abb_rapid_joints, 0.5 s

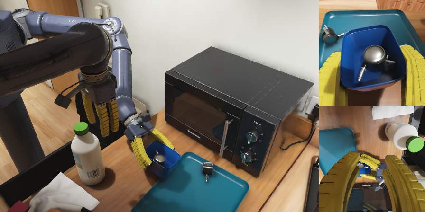R joints 120 44 -106 87 -108 119 -49, 611 -322 1244, -3 2 -100, -76 65 3, 45. L joints 93 -1 -122 79 25 -38 -56, 747 -213 1004, 69 -56 -46, -56 -82 16, 90. Camera 861 -839 1738, -14 78 -62, 99 17 -1
T_ROB_R: MoveAbsJ [119.6,44.3,-106.2,86.9,-108.1,119.1,-49.3], vmax, fine, tool0;
T_ROB_R: g_MoveTo 44.7;
T_ROB_L: MoveAbsJ [93.5,-1.1,-121.9,79.2,24.7,-38.1,-55.7], vmax, fine, tool0;
T_ROB_L: g_MoveTo 90.2;

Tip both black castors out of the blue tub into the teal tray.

T_ROB_R: MoveAbsJ [126.7,50.0,-109.8,89.2,-110.3,123.9,-54.3], vmax, fine, tool0;
T_ROB_R: g_MoveTo 43.9;
T_ROB_L: MoveAbsJ [91.5,-12.3,-123.9,57.7,39.2,-23.0,-57.2], vmax, fine, tool0;
T_ROB_L: g_MoveTo 85.7;
